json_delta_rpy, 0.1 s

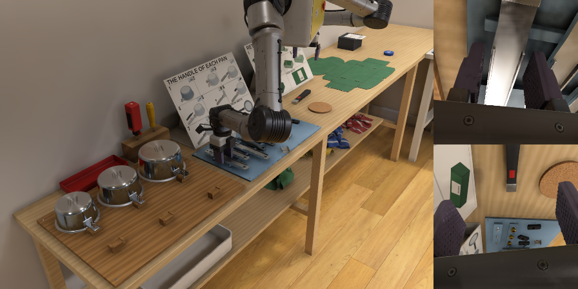R 29 -464 182, 1 14 -99, -100 6 0, 94. L 184 258 17, 0 0 -100, -33 -95 0, 42. Base. Camera -321 1497 865, 34 -79 -51, -93 -37 -4

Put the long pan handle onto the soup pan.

{"left": {"grip": 0.02}}
